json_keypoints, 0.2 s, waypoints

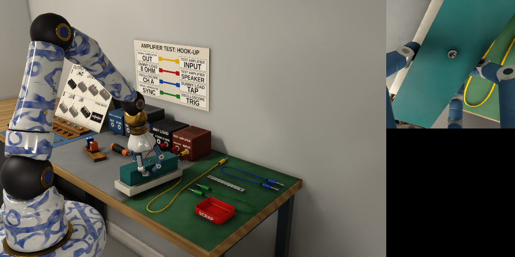R 444 181 68, 16 4 -99, 25 -97 0, 47, tips 0 -48 146, 11 20 142, -13 19 142. Base. Camera -19 -836 631, 50 79 -35, 84 -54 -1
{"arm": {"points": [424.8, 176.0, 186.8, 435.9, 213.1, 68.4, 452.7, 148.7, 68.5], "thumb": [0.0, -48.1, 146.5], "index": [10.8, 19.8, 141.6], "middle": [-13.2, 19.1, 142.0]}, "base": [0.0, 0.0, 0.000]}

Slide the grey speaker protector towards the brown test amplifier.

{"arm": {"points": [431.7, 175.6, 185.6, 448.5, 207.9, 68.4, 461.6, 157.8, 67.9], "thumb": [0.0, -14.5, 137.2], "index": [0.5, 0.8, 132.2], "middle": [-1.0, 0.6, 132.2]}, "base": [0.1, -0.1, 0.000]}
